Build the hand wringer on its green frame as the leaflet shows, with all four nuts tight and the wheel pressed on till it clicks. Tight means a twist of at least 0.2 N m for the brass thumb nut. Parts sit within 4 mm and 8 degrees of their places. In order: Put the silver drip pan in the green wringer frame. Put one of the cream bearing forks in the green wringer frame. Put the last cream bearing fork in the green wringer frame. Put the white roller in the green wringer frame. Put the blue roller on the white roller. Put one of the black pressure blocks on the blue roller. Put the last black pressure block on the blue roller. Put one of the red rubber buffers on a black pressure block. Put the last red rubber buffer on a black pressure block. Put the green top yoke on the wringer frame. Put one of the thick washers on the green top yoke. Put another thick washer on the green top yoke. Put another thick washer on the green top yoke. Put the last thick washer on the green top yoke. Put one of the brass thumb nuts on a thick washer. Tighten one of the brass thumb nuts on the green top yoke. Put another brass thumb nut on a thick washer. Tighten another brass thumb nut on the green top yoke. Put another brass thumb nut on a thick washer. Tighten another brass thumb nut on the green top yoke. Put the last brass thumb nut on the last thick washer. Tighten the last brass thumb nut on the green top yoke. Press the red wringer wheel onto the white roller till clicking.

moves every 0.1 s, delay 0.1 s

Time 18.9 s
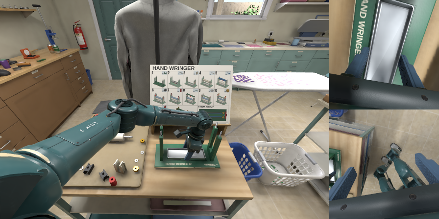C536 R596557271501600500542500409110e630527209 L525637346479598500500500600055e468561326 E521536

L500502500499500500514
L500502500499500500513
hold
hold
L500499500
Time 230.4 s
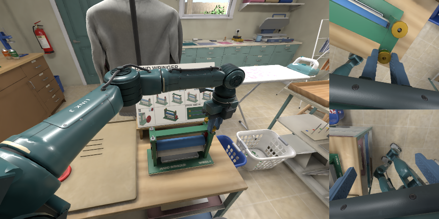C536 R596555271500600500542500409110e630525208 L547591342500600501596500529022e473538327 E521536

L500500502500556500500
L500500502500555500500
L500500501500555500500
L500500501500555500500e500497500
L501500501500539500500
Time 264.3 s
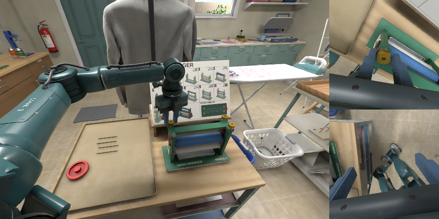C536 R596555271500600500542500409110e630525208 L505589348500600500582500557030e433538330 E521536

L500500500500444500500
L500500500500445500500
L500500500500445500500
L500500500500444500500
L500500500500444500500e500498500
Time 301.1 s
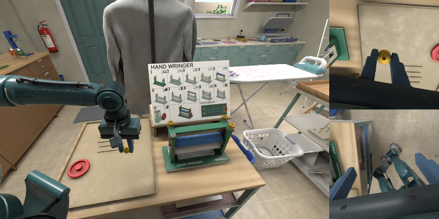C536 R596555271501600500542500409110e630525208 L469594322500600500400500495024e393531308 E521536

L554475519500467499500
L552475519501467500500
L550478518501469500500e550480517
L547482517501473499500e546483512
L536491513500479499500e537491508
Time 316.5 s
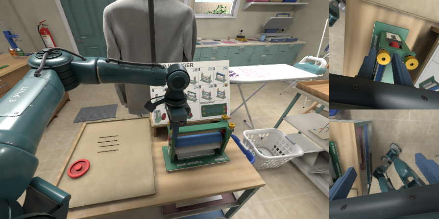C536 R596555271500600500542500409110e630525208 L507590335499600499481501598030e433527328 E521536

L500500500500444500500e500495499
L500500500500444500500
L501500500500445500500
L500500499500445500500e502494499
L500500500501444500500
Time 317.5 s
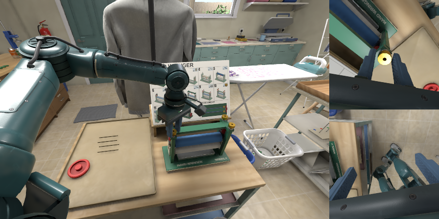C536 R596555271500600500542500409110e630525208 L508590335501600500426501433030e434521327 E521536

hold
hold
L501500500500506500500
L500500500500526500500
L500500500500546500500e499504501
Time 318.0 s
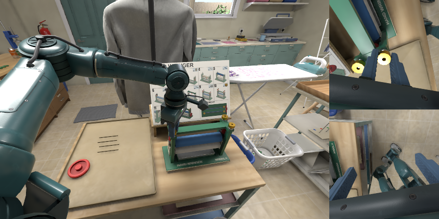C536 R596555271500600500542500409110e630525208 L508590335501600500452500412022e434521327 E521536

L500500500500554500500
L500500500500555500500e499504501
L500500500500556500500
L500500500499556500500
L500500500499556500500e500505501
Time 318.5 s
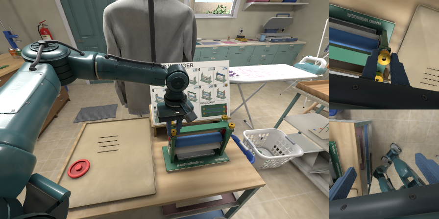C536 R596555271500600500542500409110e630525208 L508590335501600500402501479022e433524328 E521536

L500500501499556500500
L500500501499556500500
L500500501500556500500e499502500
L500500501500555499500
L500500501499555500500
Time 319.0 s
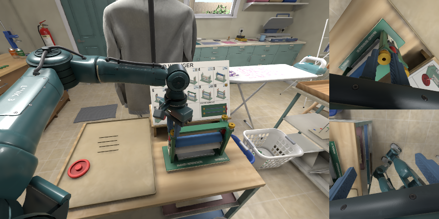C536 R596555271500600500542500409110e630525208 L507590335499600499442500582022e434526328 E521536

L500500501499556500500e500504501
L500500501499556500500
L500500501500556499500
L500499501499556499500e499502500
L501499501499556500500
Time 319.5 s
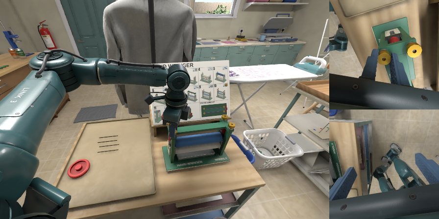C536 R596555271500600500542500409110e630525208 L507590335499600500542500591022e433529329 E521536

L501500501500555500500
L501500501500555500500e499501500
L501500501500556500500
L501499501500556500500
L501499501500556500500e501503501
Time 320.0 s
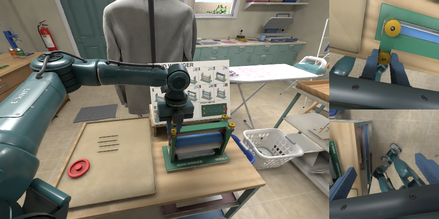C536 R596555271500600500542500409110e630525208 L508589335499600501600501508022e433530329 E521536

L501499501500556500500
L501499501500556500500
L501499501500556500500e500502500
L501499501500550500500
L501499501500530500500
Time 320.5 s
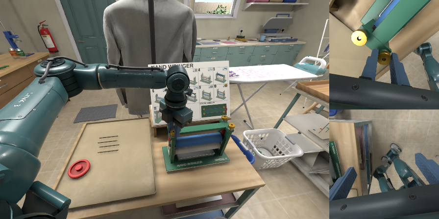C536 R597556271501600500542500409110e630525208 L508591335500600501564501423022e433533329 E521536

hold
hold
L501499501500500500500
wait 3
L501499501500500499514
L501499501500500499508
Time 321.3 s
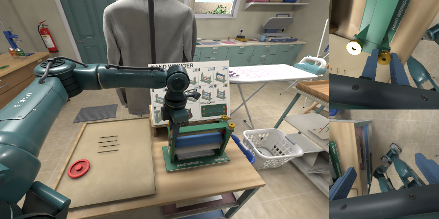C536 R596555271500600500542500409110e630525208 L508590335500600501531501405022e433533329 E521536

hold
hold
L500500499500487500500
L500501500500465500500e503496500
L500501500500449501500
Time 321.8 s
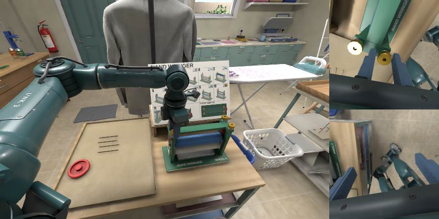C536 R596556271500600500542500409110e630525208 L508590335501600501539501408030e433533329 E521536

L500500500500444500500
L499500500500444500500e499495499
L499500500500444500500
L500499500500444500500
L500500500500445500500
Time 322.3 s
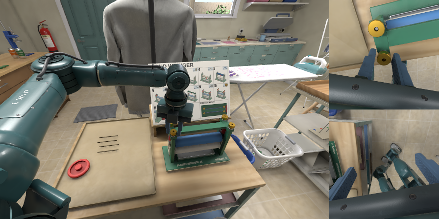C536 R596555271500600500542500409110e630525208 L508590336500600501596501474030e433530329 E521536

L499501500500445501500e502496500
L499500500500444501500
L500499500500444500500e499494499
L500500500500444500500
L499500500501444500500
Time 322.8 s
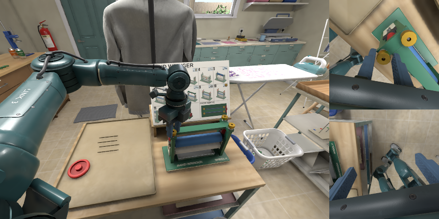C536 R596555271500600500542500409110e630525208 L508590335499600500571501571030e433529329 E521536

L500500499501444500500e499495499
L500500499500444500500
L500500500500445500500
L500500500500445500500e499495499
L500500500500444500500
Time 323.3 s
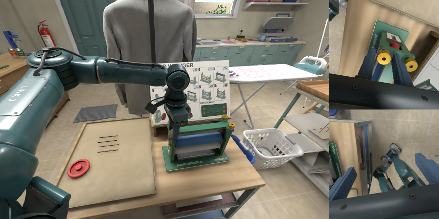C536 R596555271500600500542500409110e630525208 L507590335500600499463500593030e433527329 E521536

L500500499500444500500
L501500500500444500500e500495499
L501500500500444500500
L500500500500444500500
L500500500500445500500e501495499
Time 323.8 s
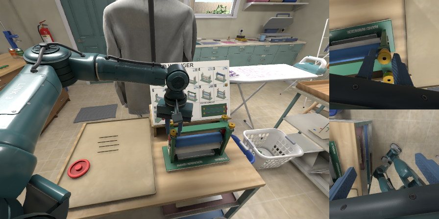C536 R596555271500600500542500409110e630525208 L508590335501600499401501513030e433525328 E521536

L500500500500444500500
L501500500501444500500e501491498
L500500500501444500500
L501499500500457500470
L500500500499480500500
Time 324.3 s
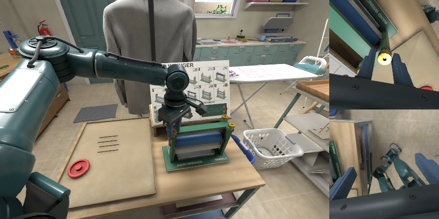C536 R596555271500600500542500409110e630525208 L508590335501600501440501420030e434521327 E521536

L500500500500495500500
hold
hold
hold
L500500501500513500500
L500500500500535500500
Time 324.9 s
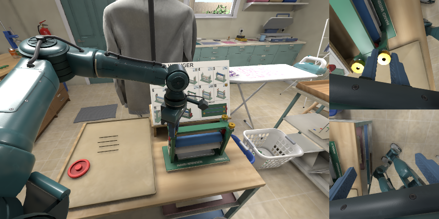C536 R596555271500600500542500409110e630525208 L508590335501600500456500410022e434521327 E521536

L500500500500551500500e499504501
L500500500500556500500
L500500501500556500500
L500500501500556500500e499505501
L500500501499556500500
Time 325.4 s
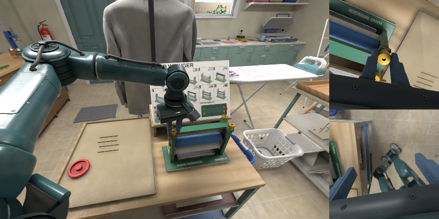C536 R596555271501600500542500409110e630525208 L508590335501600500403500477022e433524328 E521536

L500500501499556500500e501504501
L500500501500555500500
L500500501500555499500
L500500501499556500500e501504501
L500500501499556500500
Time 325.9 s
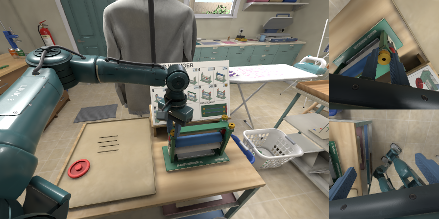C536 R596555271500600500542500409110e630525208 L507590335500600499432500573022e433527328 E521536

L500500501500556500500e499501500
L501500501500556499500
L501500501499556500500
L501500501499556500500e501505501
L501500501499556500500
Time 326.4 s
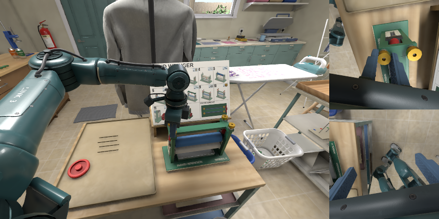C536 R597555271500600500542500409110e630525208 L507590335499600500531501595022e434529329 E521536

L501500501499556500500e499501500
L501500501499556500500
L501500501499555500500
L501500501500555500500e498502500
L501500501500556500500
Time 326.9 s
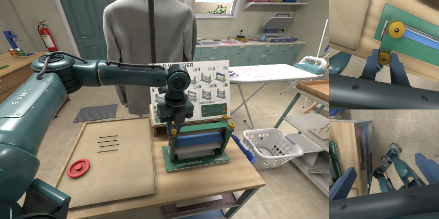C536 R596555271500600500542500409110e630525208 L508590335499600501595501530022e434530329 E521536

L501500501500556500500
L501500501500556500500e498501500
L501500500499556500500
L501500500499556500500
L501500500500543500500
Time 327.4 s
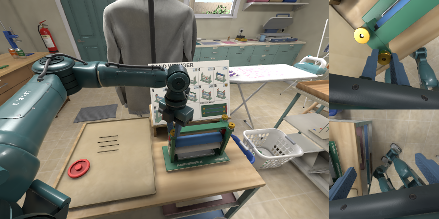C536 R596555271501600501542500409110e630525208 L508590335500600501566501425022e433532329 E521536

L501500501500521499500
hold
hold
hold
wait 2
L501500501500500500514
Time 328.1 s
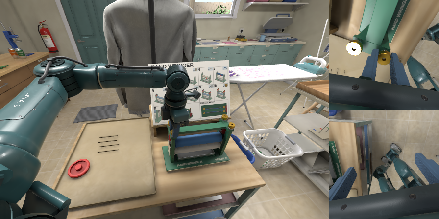C536 R596555271500600500542500409110e630525208 L508590335500600501531501405022e433533329 E521536

L501500501500500500508
hold
hold
L499500499500496500500
L499500500500476500500e501497500
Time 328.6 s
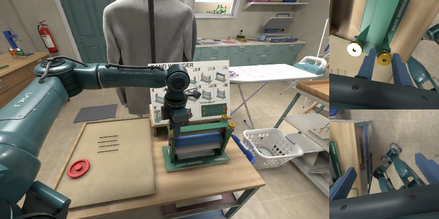C536 R596555271500600500542500409110e630525208 L508590335500600501531501405030e433533329 E521536

L500500500500455500500
L500500500500446500500e502496500
L499501500500445500500
L499500500501444500500e500494499
L499500500500444500500
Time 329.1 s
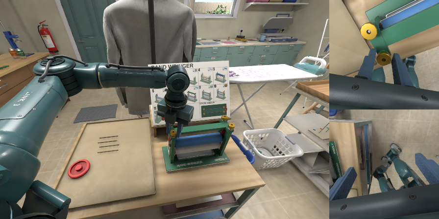C536 R596556271500600500542500409110e630525208 L508591336500600501593500463030e433532329 E521536

L500499500500444500500
L500500500500444500500
L500501500500444500500e502497500
L500500500500444500500
L500500500500444500500e501493499
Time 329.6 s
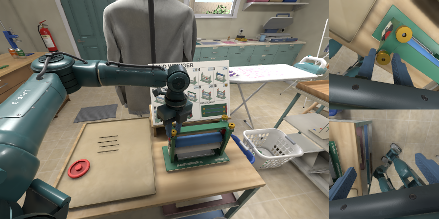C536 R596555271500600500542500409110e630525208 L508590336499600500578500563030e433530329 E521536

L499500500500445500500
L499499500500445501500
L500500499500444500500
L500500499500444500500e499495499
L500500499500444500500
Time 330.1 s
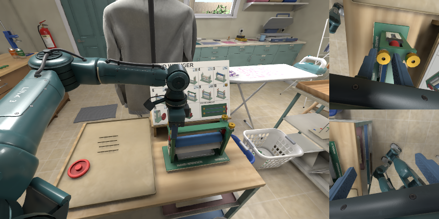C536 R596555271500600500542500409110e630525208 L507590335500600499484501599030e433528329 E521536

L501500500500444500500
L500500500500444500500e500496499
L500500500500444500500
L500500499500445500500
L500500499500445500500e501494499
